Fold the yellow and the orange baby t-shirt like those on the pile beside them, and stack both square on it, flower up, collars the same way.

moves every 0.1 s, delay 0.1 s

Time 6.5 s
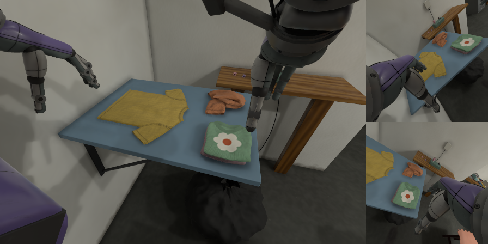C537 R538542313500600500546500589096t515488623i521606624m504606625r487607622e592504253 L445543326500600500453500412096t515512623i521394624m504394625r487393622e387544274 E528538

hold
R500498500e500502502 L500498500
R500492500e500505505 L500493500e502497503
R500485500e500504507 L500486500e502492506
R500479500e498500506 L500479500e503486505
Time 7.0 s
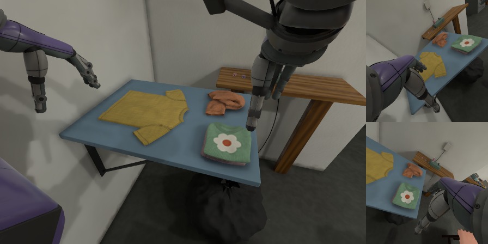C537 R539542313500600500546500589096t515488623i521606624m504606625r487607622e593508255 L446543326500600500453500412096t515512623i521394624m504394625r487393622e388545275 E528538

R500474499e497494505 L500474499500500500500e502480505
R500469499501500499500e496490504 L500469499501500500500e502476506
R500475500e496490503 L500474500e501479504
R500480500e497490502 L500480500e501482501
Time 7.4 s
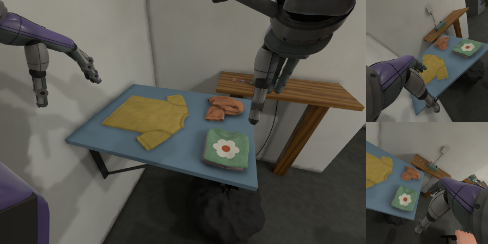C537 R540539315501600501546499589096t515488623i521606624m504606625r487607622e592513259 L446540328500600501453501412096t515512623i521394624m504394625r487393622e390544279 E528538

R500479500e497487501 L500479500e500480500
R500476500e497485500 L500476500e500478500
R500476500e496485500 L500475500e500477500
R500477500e496486500 L500477500e500478500
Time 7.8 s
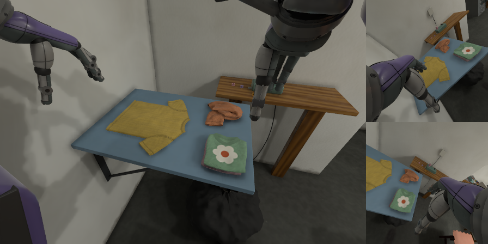C537 R541539317501600501546499589096t515488623i521606624m504606625r487607622e592517261 L448540330500600501453501412096t515512623i521394624m504394625r487393622e391545282 E528538

R500476500e495486500 L500476500e500477499
R500478500e495487500 L500477500e500477499
R500482500e495490499 L500480500e499479498
R500488501e495494499 L500486501e500484497
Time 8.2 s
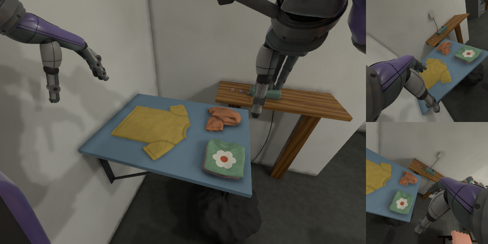C537 R542541320501600501546499589096t515488623i521606624m504606625r487607622e591522264 L449542333500600501453501412096t515512623i521394624m504394625r487393622e393546285 E528538

R500495501499500501500e495503501 L500494501499500500500
R500500501e497508502 L501500501
hold
R500498500
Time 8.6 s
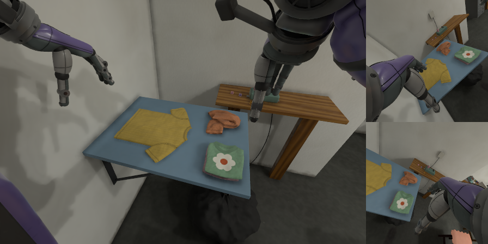C537 R543544322500600500546500589096t515488623i521606624m504606625r487607622e591528266 L450545335500600500453500412096t515512623i521394624m504394625r487393622e393548285 E528538

hold
hold
R499506497t500505501i500495501m500494500r500495500e503497497
R498513495500501500500t500511501i500489501m500489500r500489500e506496495
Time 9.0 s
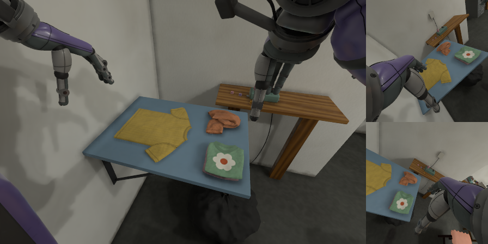C537 R543545321500600500546500589096t515489623i521604625m504605625r487606622e591528265 L450544335500600500453500412096t515512623i521394624m504394625r487393622e393548286 E528538

R497518492t500511501i500488501m500488500r500488500e507495494
R497521491500501500500t500512500i500488500m500488500r500488500e508496493
R497523490500501500500t500512500i500489500m500488500r500488500e508493492
R496526489500502500500t500512500i500489500m500488500r500488500e508491492
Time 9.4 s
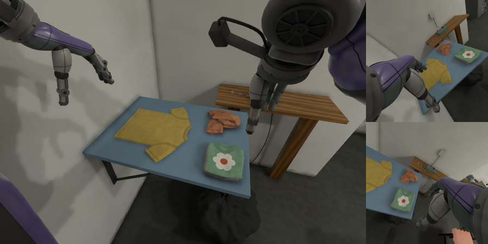C537 R542554318500600500548500588069t515504624i521588626m504589625r488590622e595526263 L450545335500600500453500412096t515512623i521394624m504394625r487393622e393548286 E528538

R496530488t500513500i500489500m500488500r500488500e507491493
R496531487500501500500t500511500i500489500m500488500r500488500e505492494
R495533486500502500500t500510500i500493500m500493500r500494500e504500497
R495534486t500502500i500494500m500495500r500495500
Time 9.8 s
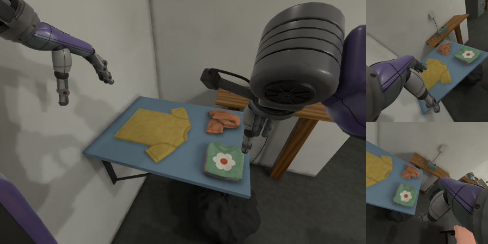C537 R540567313500600500550499587042t515518624i521575626m504575625r488576622e597524260 L450544335500600500453500412096t515512623i521394624m504394625r487393622e393548286 E528538

R495537486499502500500t500502500m500497500r500497500
R495536485500502500500t500501500m500499500r500497500
R494537485500502500500t501513498i500492499m500496499
R494538484t500501500i500499500m500499500
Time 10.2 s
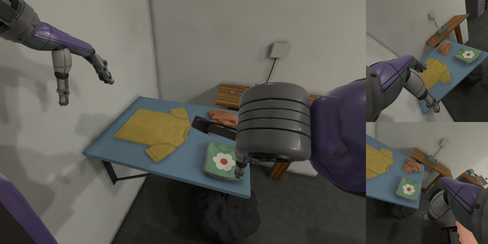C537 R538582306500600500552500585034t515522624i521571625m504572625r488573622e597533262 L450545335500600500453500412096t515512623i521394624m504394625r487393622e393548286 E528538

R495537485500502500500t500499500i500501500e497520503
R495535486500502500500e496519503
R495534487500502500500t500499500e496520502
R495532487e496520501
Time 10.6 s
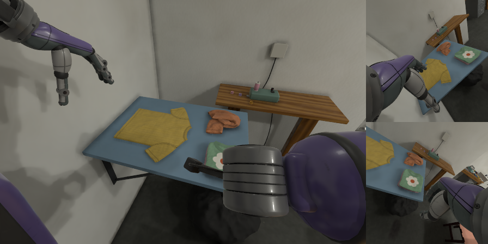C537 R536597300500600500554500584034t515522624i521571625m504572625r488572622e595541263 L450544335500600500453500412096t515512623i521394624m504394625r487393622e393548286 E528538

R496531487500501500500e496520501
R496528488500502500500e495519501
R496525490e495517501
R496523491500501500500e495515500
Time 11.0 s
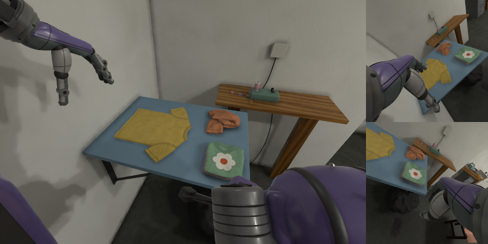C537 R534609296500600501556499583034t515522624i521572625m504572625r488572622e593549263 L450544335500600500453500412096t515512623i521394624m504394625r487393622e393548286 E528538

R497521492e496514499
R498516494500501500500e497510499
R499510496
hold
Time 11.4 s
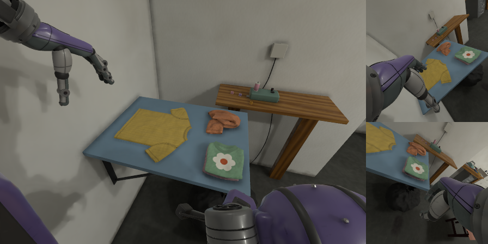C537 R533616293500600500557500582034t515522624i521572625m504572625r488572622e592554263 L450545335500600500453500412096t515512623i521394624m504394625r487393622e393548286 E528538

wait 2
L500501501
L499507503500499500500e503507502
L499517508499497500500e504516502
L500529513498495499500e505522499
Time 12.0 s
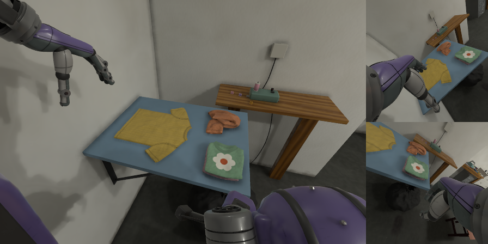C537 R533616293500600500557500582034t515522624i521572625m504572625r488572622e592554263 L450546336500600500454500411096t515512623i521394624m504394625r487393622e394551286 E528538

L502542517497494499500e507529497
L505555517496494500500e511538496
L511565516496495501500e516545496
L520570512497496501500e522549495
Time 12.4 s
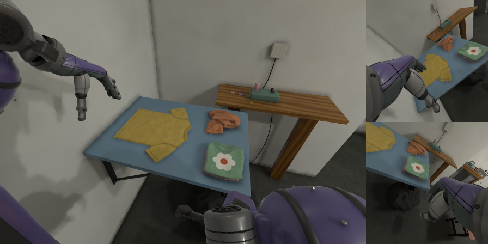C537 R533616293500600500557500582034t515522624i521572625m504572625r488572622e592554263 L451566342501600494461495408096t515512623i521394624m504394625r487393622e399566285 E528538

L530573507498497501500e528551493
L540571501499500501500e533551492
L549566495501502501500e537548491
L555557489502504501500e538543490
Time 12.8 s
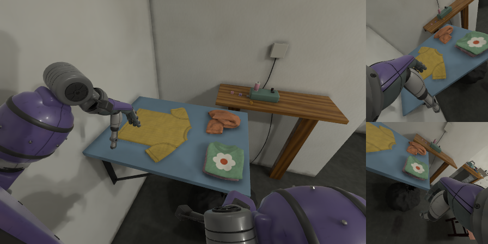C537 R533616293500600500557500582034t515522624i521572625m504572625r488572622e592554263 L464595345499600491464492407096t515512623i521394624m504394625r487393622e411586282 E528538

L559546485503506500500e540537490
L557534483504506500500e537530490
L553524483505506499500e533525491
L544515484505506498500e527519492
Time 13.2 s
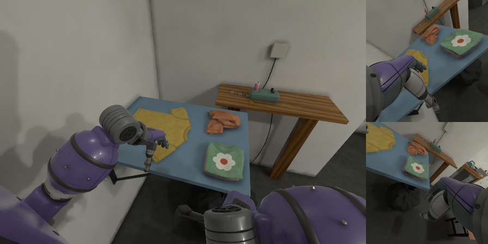C537 R533616293500600500557500582034t515522624i521572625m504572625r488572622e592554263 L488613339498600496457495410096t515512623i521394624m504394625r487393622e427599278 E528538

L531508488503504498500e519512494
L517504493502502499500e511506496
L507502498
hold
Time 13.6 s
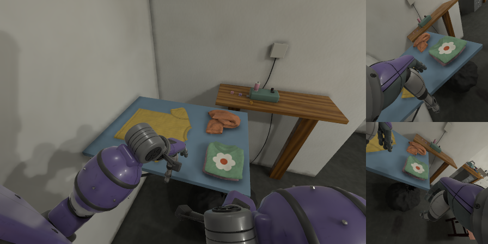C537 R533616293500600500557500582034t515522624i521572625m504572625r488572622e592554263 L500616335500600500452500412096t515512623i521394624m504394625r487393622e433603277 E528538

L500500500
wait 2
B505502505
B515506513
B527511522
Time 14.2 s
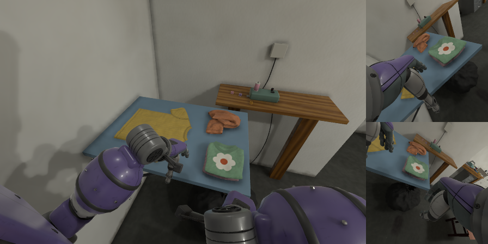C537 R533616293500600501557499582034t515522624i521572625m504572625r488572622e592554266 L500616335500600501452500412096t515512623i521394624m504394625r487393622e433603278 E528538

B537516531
B545520539
B553524546
B557526549
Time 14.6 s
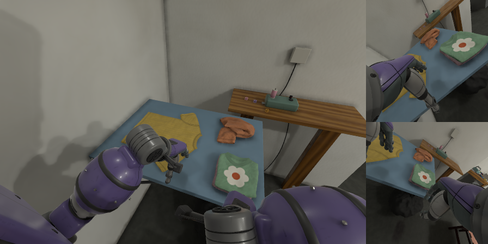C537 R533616293500600500557500582034t515522624i521572625m504572625r488572622e591554267 L500616335500600500452500412096t515512623i521394624m504394625r487393622e432603279 E528538

B562528553
B561528553
B562529554
B559528552
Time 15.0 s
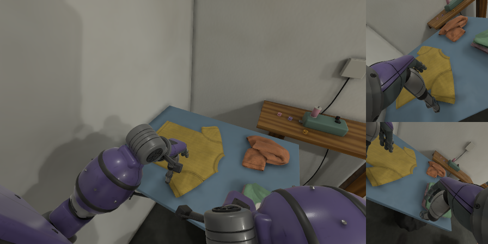C537 R533616293500600500557500582034t515522624i521572625m504572625r488572622e591554268 L500616335500600500452500412096t515512623i521394624m504394625r487393622e431603279 E528538

B554525547
B548521541
B540517534
B531513527
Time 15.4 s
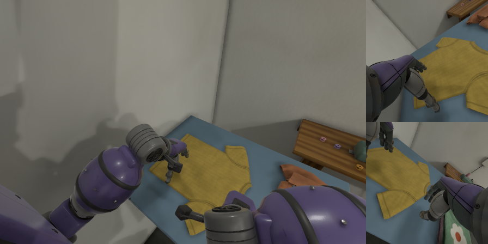C537 R533616293500600500557500582034t515522624i521572625m504572625r488572622e592554265 L500616335500600500452500412096t515512623i521394624m504394625r487393622e432603277 E528538

B520509518
B509504508
hold
hold
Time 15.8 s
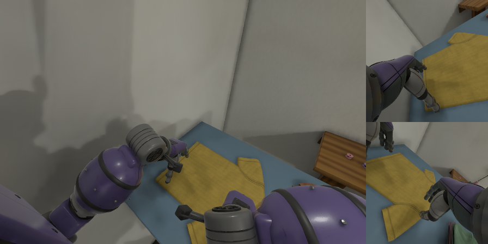C537 R533616293500600500557500582034t515522624i521572625m504572625r488572622e592554262 L500616335500600500452500412096t515512623i521394624m504394625r487393622e433603276 E528538

hold
hold
hold
hold
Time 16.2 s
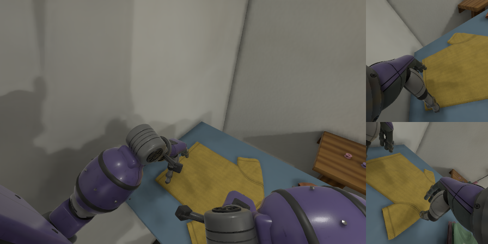C537 R533616293500600500557500582034t515522624i521572625m504572625r488572622e592554263 L500616335500600500452500412096t515512623i521394624m504394625r487393622e433603277 E528538

E499500
E486507
E460520
E433533
E421539
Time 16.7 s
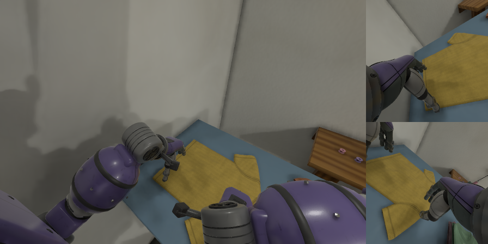C540 R528615295500600500550500587034t515522624i521572625m504572625r488572622e589553270 L491615334500600500460500409096t515512623i521394624m504394625r487393622e429602271 E524540

E434532
hold
hold
hold
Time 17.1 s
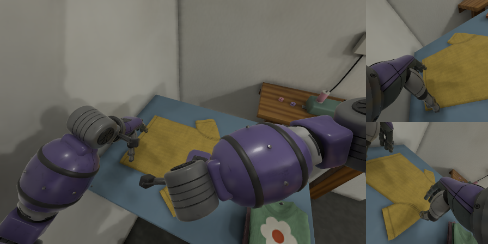C547 R510612300500600500526500596034t515522624i521572625m504572625r488572622e576550291 L465613328500600500484500401096t515512623i521394624m504394625r487393622e421599251 E509548

hold
hold
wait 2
R497504498500501500500 L497504499t500495501i500505501m500506500r500506500
R494509496 L494509499t500489501i500511501m500511500r500511500
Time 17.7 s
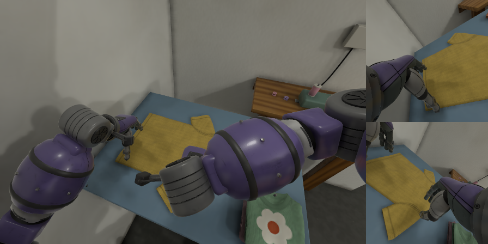C547 R509613300500600500526500597034t515522624i521572625m504572625r488572622e574551292 L463613328500600500485500401096t515511623i521396625m504395625r487394622e420599250 E508548

R492513494500502500500 L492514498500501500500t500489501i500512501m500512500r500512500
R491515493500503500500 L490515498t500488500i500512500m500512500r500512500
R489518492500503500500 L489517497500501500500t500488500i500511500m500512500r500512500
R487520491500503500500 L488519497500501500500t500488500i500511500m500512500r500512500
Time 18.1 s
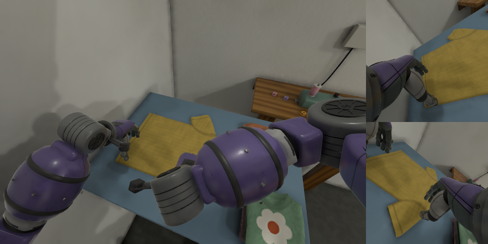C547 R505619297500600500529500596034t515522624i521572625m504572625r488572622e569557292 L460619327500600500484500401069t515496624i521412626m504411625r488411622e418599244 E508548

R487521491500503500500e481516498 L487520497500502500500t500487500i500511500m500512500r500512500
R487520491500503500500e481515498 L487520497t500489500i500511500m500512500r500512500
R488519491500503500500e483514496 L488519497500501500500t500490500i500510500m500510500r500510500
R490517492500503500500e486514495 L489517498500501500500t500498500i500505500m500505500r500505500
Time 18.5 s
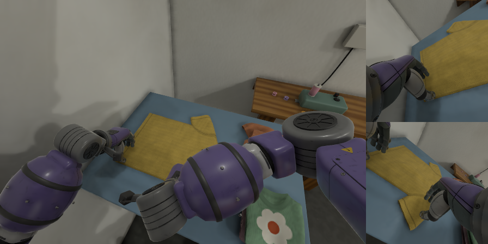C547 R500627293500600500533500594034t515522624i521572625m504572625r488572622e561563290 L454627326500600500482500402041t515482624i521425626m504426625r488425622e415598238 E508548

R491514494500502501500e489511496 L491514498t500498500i500503500m500503500r500503500
R493511495500502501500 L493512498500501500500t500501500m500501500
R496506497500501500500 L496506499t500493499i500505499m500503499
Lt500498500i500501500m500501500
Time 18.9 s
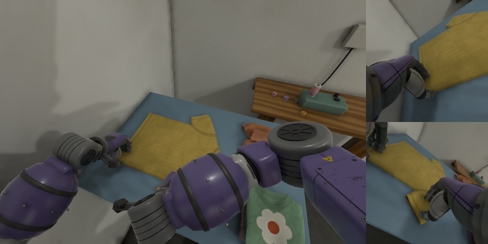C547 R497632291500600500536500593034t515522624i521572625m504572625r488572622e558567289 L451632325500600500481500402036t515480624i521429625m504429625r488428622e413597235 E508548

Lt500494499i500503499m500502499
Lt500501500i500498500m500499500
hold
R500501500 L501502500m500499501
R500503499 L501504500
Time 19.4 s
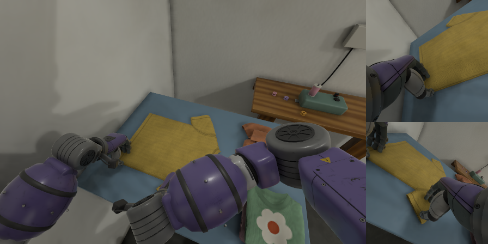C547 R497632291500600500536500593034t515522624i521572625m504572625r488572622e558567289 L451632325500600500481500402034t515478624i521429625m504429625r488428622e413597235 E508548

R500506499 L500506500
R499506499 L500506500
R499506499 L500506500
R500505499 L500505500
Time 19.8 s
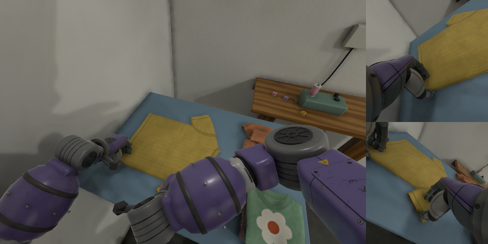C547 R497634291500600500536500593034t515522624i521572625m504571625r488572622e557568288 L451634325500600500481500402034t515478624i521429625m504429625r488428622e414598235 E508548

Rt500499500
R500504500
Rt500499501 Li500499501
Lm500499500
Rt500501501i500497500m500498500r500497500 Lt500498500i500501500m500502500r500503500
Rt500504500i500495500m500495500r500495500 L500504500t500496500i500505500m500504500r500505500
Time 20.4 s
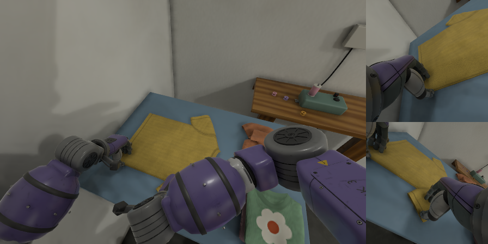C547 R497634291500600500536500593033t514523624i521571625m504571625r488572622e557569289 L451634325500600501481501402033t515478624i521430625m504430625r488429622e414598235 E508548

R501504501t501505500i500495500r500495500 L500504501r500505500
R502504502t501505500i500495500m500496500r500495500 L500503501t500496500m500504500r500505500
R502504503t501505500i500495500m500495500r500495500 L500503501t500497500i500505500m500504500r500505500
R502504503t501506500i500495500r500495500 L500503501t500497500i500505500m500504500r500505500
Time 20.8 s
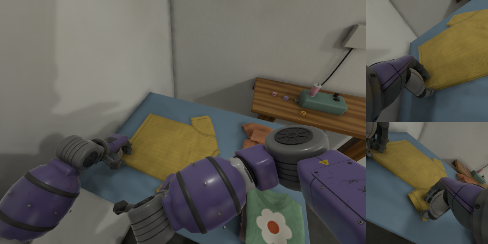C547 R497634291499600500536500593025t514526625i521566626m504566625r488565622e557568289 L452634326500600501481501402023t515473624i521434625m504435625r488435622e414598236 E508548

Rt501506500i500494500m500496500r500495500 L500503501t500497500i500505500m500504500r500505500
R502504502t500506500i500494500m500495500r500495500 L500504501t500497500i500505500m500504500r500505500
R502504503t500507499i500494499r500495500 L500504501t500496500i500505500m500504500r500505500
R502504503t500507499i500494499m500495500r500495500 L500503501i500505500m500504500r500505500
